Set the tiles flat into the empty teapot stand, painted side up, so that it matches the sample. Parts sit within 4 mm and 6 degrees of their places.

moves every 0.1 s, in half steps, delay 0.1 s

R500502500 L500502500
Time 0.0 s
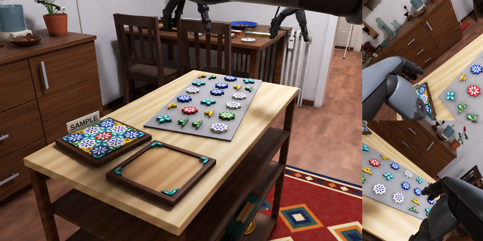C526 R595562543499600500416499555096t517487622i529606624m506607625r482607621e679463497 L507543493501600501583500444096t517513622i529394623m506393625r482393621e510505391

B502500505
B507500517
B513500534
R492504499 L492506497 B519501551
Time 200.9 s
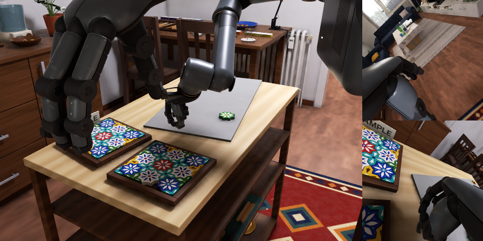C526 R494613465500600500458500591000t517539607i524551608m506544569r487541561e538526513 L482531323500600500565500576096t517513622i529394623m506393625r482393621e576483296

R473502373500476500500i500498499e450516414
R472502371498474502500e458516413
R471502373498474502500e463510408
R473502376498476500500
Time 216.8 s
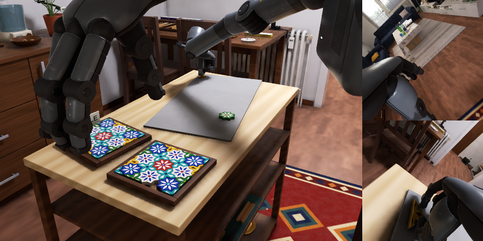C526 R527622620500600499555501583005t517530608i525560609m506544575r487540567e559544526 L482531323500600500565500576096t517513622i529394623m506393625r482393621e576483296

Rt500503500i499495500
Rt500504500i499495500
Rt500504500i499495500
Rt500504500
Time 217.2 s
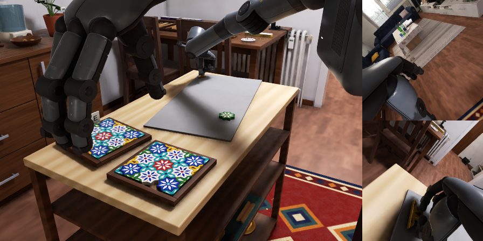C526 R528622620500600499555501583000t517533608i525554609m506544575r487540567e559544526 L482531323500600500565500576096t517513622i529394623m506393625r482393621e576483296

R496500503t500504500i500498500e503486510
R493488505t500504500i500499500e525446537
R499480496500498500500t500505500e547408562
R501474478500496500500t500505500e558396559
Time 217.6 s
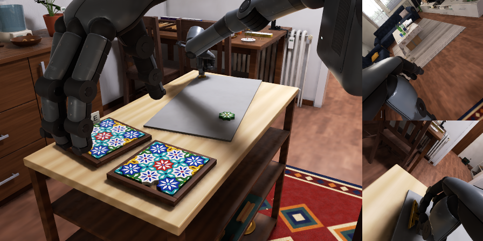C526 R526620620500600500555500584000t517538608i524551609m506544575r487540567e564534532 L482531323500600500565500576096t517513622i529394623m506393625r482393621e576483296

R496472456498492500500t501502498i500497498e558406545
R487476431498488500500t501502498m500500498r500500498
R479482408498484500500m500500497r500500497
R475494386498478500500m500500497r500500497
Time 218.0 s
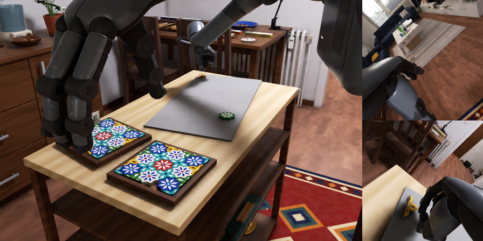C526 R525614609500600500549500587000t517540607i524551609m506544574r487540566e576517540 L482531323500600500565500576096t517513622i529394623m506393625r482393621e576483296

R473502376498476500500m500500497r500500497
R470506371498476500500m500500497r500501498
R470506371498476500500r500501498e510474501
R470506369498474498500
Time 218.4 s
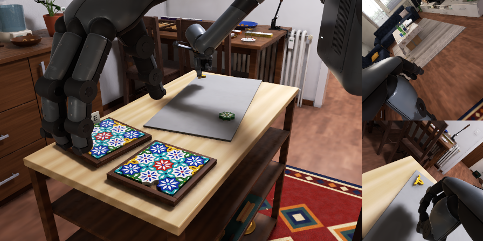C526 R519613582500600500533500594000t517540607i524551609m506544570r487541562e581510541 L482531323500600500565500576096t517513622i529394623m506393625r482393621e576483296

R470504371498474498500
R470504369498476500500
R470506371498476500500
R470506371498476498500e471504494
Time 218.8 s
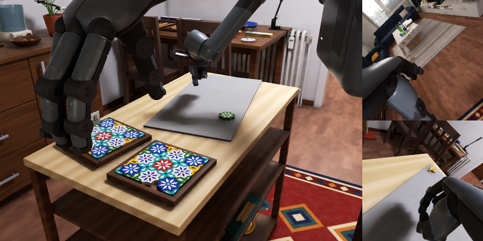C526 R513613555500600500515500599000t517540607i524551609m506544569r487541561e580510541 L482531323500600500565500576096t517513622i529394623m506393625r482393621e576483296

R470504371500476498500t500501499i500498499e462508491
R468504371500476500500e458514490
R470506371498476500500e453518484
R471504373498474500500e447518479
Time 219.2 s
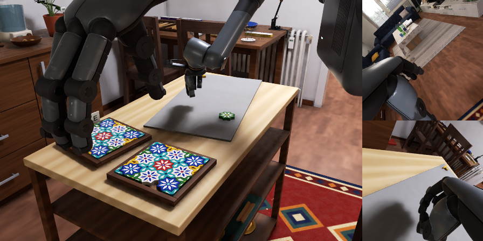C526 R508613530500600500499500600000t517539607i524550609m506544569r487541561e573513539 L482531323500600500565500576096t517513622i529394623m506393625r482393621e576483296

R473504373500474500500e442522474
R473504373500476500500e437526466
R471504373500476500500e434528458
R470502371500476500500e431524451
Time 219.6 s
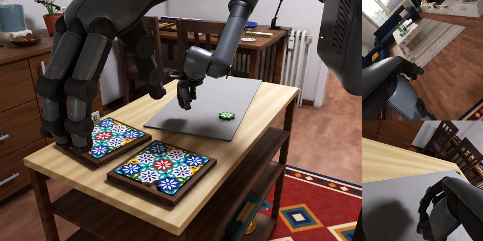C526 R501614500500600500479500598000t517539607i524550609m506544569r487541561e556520531 L482531323500600500565500576096t517513622i529394623m506393625r482393621e576483296

R470502371498476500500e432524445
R473502373498476500500e437526440
R471502373500476500500e438524432
R471504373500476500500e439518423
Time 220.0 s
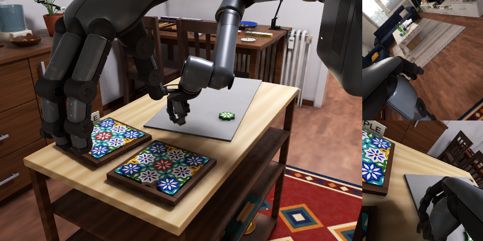C526 R496613475500600500463500593000t517539607i524550609m506544569r487541561e545525521 L482531323500600500565500576096t517513622i529394623m506393625r482393621e576483296

R471504373500474500500e445518419
R472502371500474500500e452516416
R472502371498476500500e458514411
R471500373498476502500e466512410
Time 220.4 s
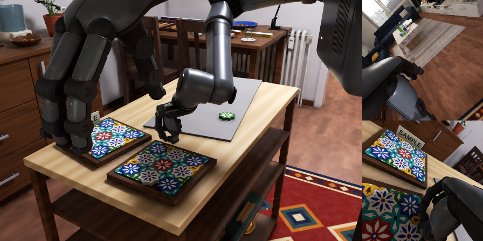C526 R489614444501600501445500584000t517539607i524550609m506544569r487541561e531530498 L482531323500600500565500576096t517513622i529394623m506393625r482393621e576483296

R473502376498476502500e474512411
R477506390498478500500e481508416
R480510410500482500500e488506427
R485516433500486502500e494506442
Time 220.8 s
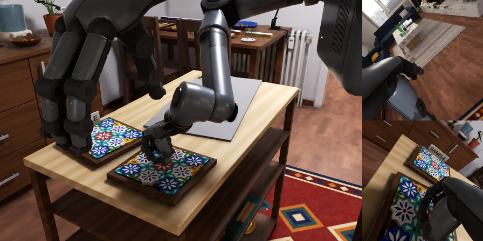C526 R484614419501600500432500573000t517539607i524550609m506544569r487541561e526533479 L482531323500600500565500576096t517513622i529394623m506393625r482393621e576483296

R490518455498490502500
R493516477t501502499
R496512488498498500500
R499508496
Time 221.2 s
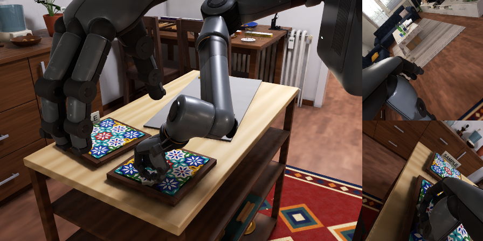C526 R482617410500600500428500569000t517539607i524550609m506544569r487541561e526535472 L482531323500600500565500576096t517513622i529394623m506393625r482393621e576483296

hold
hold
hold
R500490502t500501499i500499499
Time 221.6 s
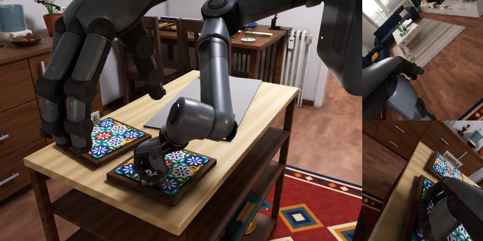C526 R481618410500600500428500569000t517539607i524550609m506544569r487541561e526535472 L482531323500600500565500576096t517513622i529394623m506393625r482393621e576483296

R501480506t500497500i500505500m500500502r500500502
R505480522500504500500t500490501i501513501m500500504r500499504
R509486537500508500500t500487501i501516501m500500505r500499505
R515494563500512500500i501512500
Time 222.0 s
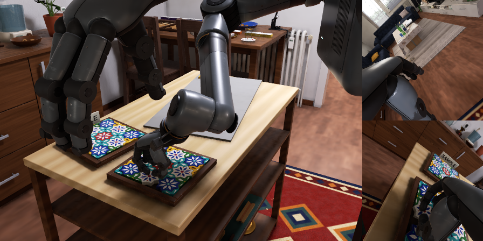C526 R482614414500600500429500571005t517531608i525562609m506544573r487540565e526533477 L482531323500600500565500576096t517513622i529394623m506393625r482393621e576483296

R520500586500516500500e507484570
R523502608500520498500e513480583
R527502622500524498500e525484596
R530504629502526500500e533482598
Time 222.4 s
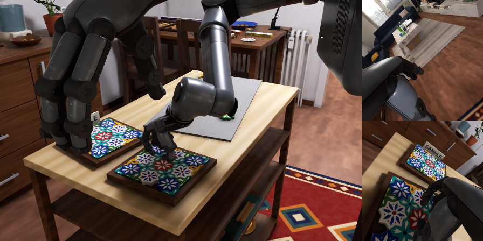C526 R486613432500600499438500579013t517526608i526568609m506544574r487540566e528531490 L482531323500600500565500576096t517513622i529394623m506393625r482393621e576483296

R528502629502524500500e541478595
R527502627500524498500e546476589
R529504627500524498500e554476586
R529504627502524500500e557470579
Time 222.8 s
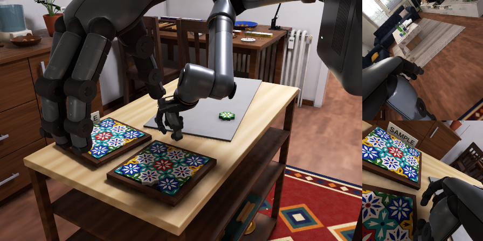C526 R493613464500600499456501590013t517526608i526568609m506544574r487540566e540527515 L482531323500600500565500576096t517513622i529394623m506393625r482393621e576483296

R527502627502524500500e560470571
R527502627500524498500e565468566
R529502627500526498500e569470559
R530502629502526500500e567466551
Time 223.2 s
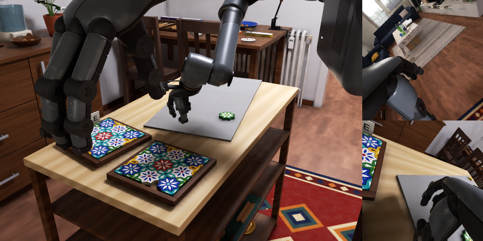C526 R499613491500600499473501596013t517526608i526568609m506544574r487540566e554521529 L482531323500600500565500576096t517513622i529394623m506393625r482393621e576483296

R530502629502524500500e566466543
R527500627500524500500e566468538
R527502627500524500500e563470532
R530502629500524500500e562470526
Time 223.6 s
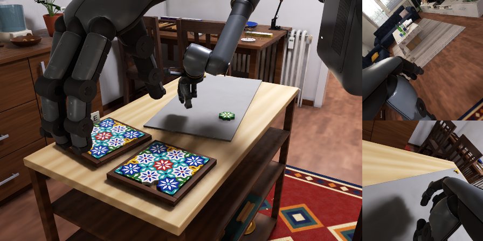C526 R504613515500600499489501599013t517526608i526568609m506544574r487540566e565516536 L482531323500600500565500576096t517513622i529394623m506393625r482393621e576483296

R530500629500524500500
R527502627500524500500
R527502627502524500500
R528502629502526500500
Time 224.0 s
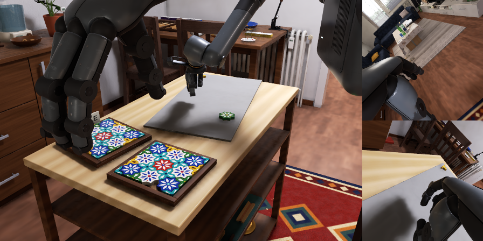C526 R511613547500600499509501600013t517526608i526568609m506544574r487540566e578511541 L482531323500600500565500576096t517513622i529394623m506393625r482393621e576483296

R527500627500524500500e525484505
R530500629500524500500e514486502
R527500627502524500500
R530500629502524500500
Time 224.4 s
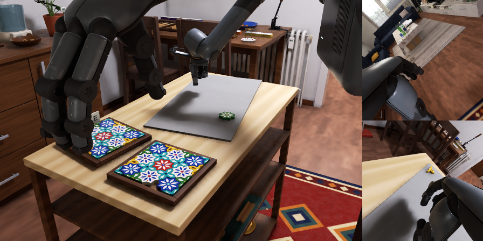C526 R517613574500600499527501596013t517526608i526568609m506544574r487540566e581510541 L482531323500600500565500576096t517513622i529394623m506393625r482393621e576483296

R528500629502524500500
R527504627502524500500
R527510624502524500500
R523518614502522502500
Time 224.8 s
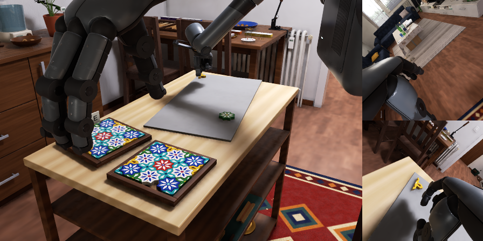C526 R523614602501600499544501590013t517526608i526568609m506544574r487540566e577516540 L482531323500600500565500576096t517513622i529394623m506393625r482393621e576483296

R517524597502518502500e449562479
R514526573502512500500e446566473
R507522550502508500500
R504518528502506500500
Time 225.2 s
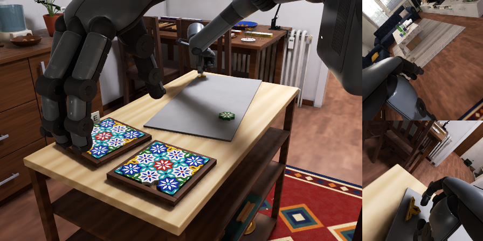C526 R527619618500600498554502584013t517526608i526568609m506544574r487540566e567531534 L482531324500600500565500576096t517513622i529394623m506393625r482393621e576483296

R502514514
hold
R498506502
hold
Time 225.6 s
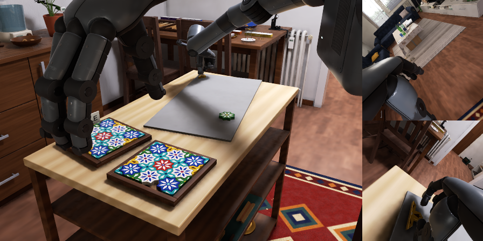C526 R527620620500600499555501584013t517526608i526568609m506544574r487540566e563537531 L482531323500600500565500576096t517513622i529394623m506393625r482393621e576483296

hold
R498514502t501503500i500497500e477538467
R500516500t501505500i500495500e480534474
Re500500500
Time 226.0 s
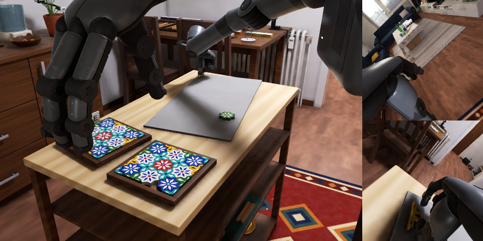C526 R527622620500600499555501584011t517527608i526566609m506544574r487540566e561540528 L482531323500600500565500576096t517513622i529394623m506393625r482393621e576483296

R500504502i500495500
Ri500495500
Rt500501500i500495500
Rt500502500i500495500
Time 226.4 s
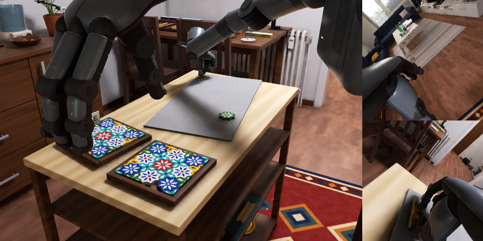C526 R528623620500600499555501584004t518531608i525559609m506544574r487540566e561541528 L482531323500600500565500576096t517513622i529394623m506393625r482393621e576483296

Rt499503500i499495500
R498502502t499504500i499495500
Rt500504500i500495500
Rt500504500
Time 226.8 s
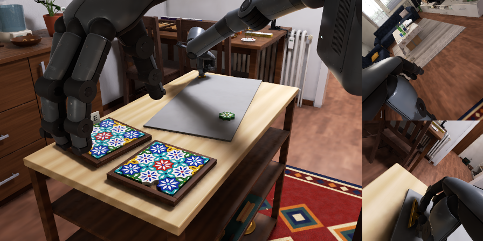C526 R527623620500600499555501584000t517534608i525553609m506544574r487540566e561541528 L482531323500600500565500576096t517513622i529394623m506393625r482393621e576483296

R496496503t500504500i500498500e508478515
R498486502t500505500i500499500e523450533
R497476490500498500500t500505499
R496472472500496500500t501502499i500498499
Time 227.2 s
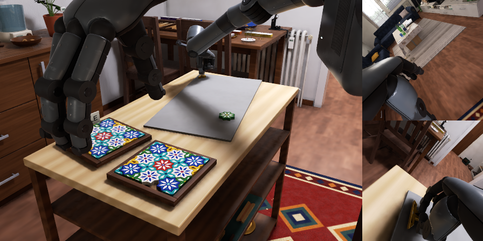C526 R527620620500600499554500584000t517539608i524551609m506544574r487540566e563536531 L482531323500600500565500576096t517513622i529394623m506393625r482393621e576483296

R491472449500492500500t501502498i500497498m500500498r500500498
R486476425498486500500m500500497r500500497
R481484402498482500500m500500497r500500497
R476496384498478500500m500500497r500500497
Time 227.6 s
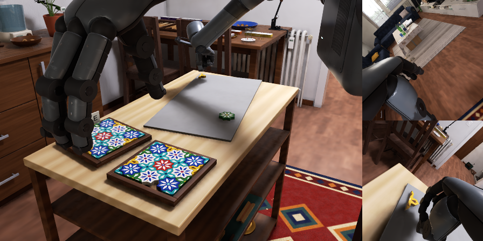C526 R524613604500600500546500589000t517539607i524550609m506544572r487540564e576515540 L482531323500600500565500576096t517513622i529394623m506393625r482393621e576483296

R471504373498476500500r500501498e529456506
R468506371498476498500m500500498
R468506369498476498500
R470506369498474500500
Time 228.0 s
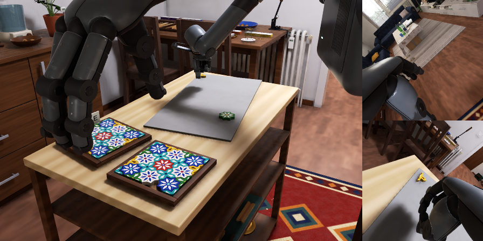C526 R519613581500600500532500595000t517539607i524550609m506544569r487541562e580510541 L482531323500600500565500576096t517513622i529394623m506393625r482393621e576483296

R470504371498474500500
R470504371498476500500r500500499e485494496
R470506371498476500500
R469506373500476498500
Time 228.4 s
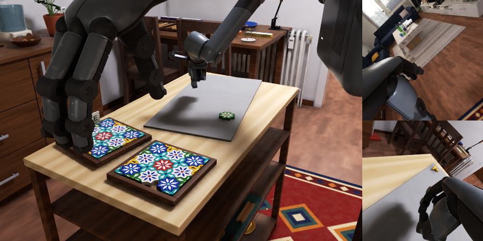C526 R512613549500600500511500599000t517539607i524550609m506544569r487541561e578509540 L482531323500600500565500576096t517513622i529394623m506393625r482393621e576484296

R471504373500476498500
R470504371498476500500
R473506373498476500500t500501499
R471504373500476500500
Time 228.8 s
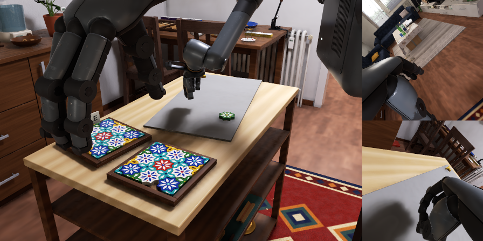C526 R505613522500600500493500600000t517539607i524550609m506544569r487541561e569514538 L482531323500600500565500576096t517513622i529394623m506393625r482393621e576484296

R471504373500476498500e435522468
R471504373500476500500e432518463
R471504373500476500500i500499499
R471504373500474500500
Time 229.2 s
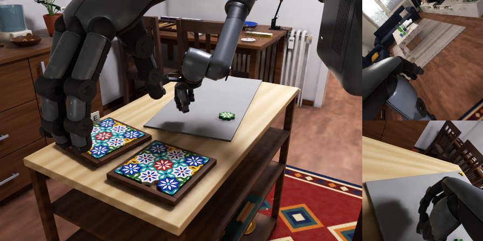C526 R499614494500600500475500597000t517539607i524550608m506544569r487541561e554520530 L482532323500600500565500576096t517513622i529394623m506393625r482393621e576483296

R471502373500476500500e436524444
R471502373498476500500e437520438
R470502371498476500500e438518430
R471504373500476500500e443520425
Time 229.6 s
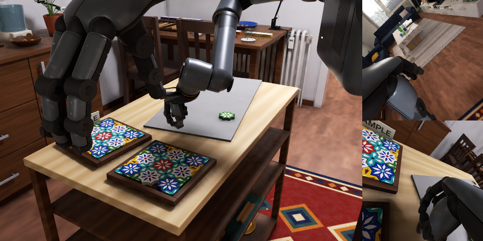C526 R493614467500600500458500591000t517539607i524550608m506544569r487541561e540526516 L482531323500600500565500576096t517513622i529394623m506393625r482393621e576483296

R471502373500476500500e449520418
R471502373500474500500e454516413
R473504373498474502500e460512411
R473502373498476502500t501502499i500498499e467514408
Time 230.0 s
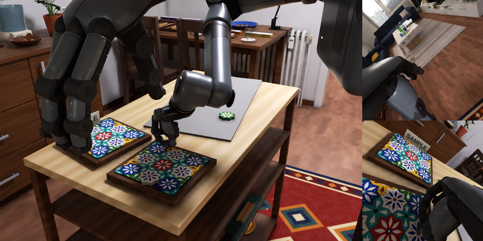C526 R487614439500600501442500581000t517539607i524550608m506544569r487541561e530531496 L482531323500600500565500576096t517513622i529394623m506393625r482393621e576483296

R474504380498478500500e476510410
R476506394498480500500e483506418
R481512418500484502500
R486518441498488502500
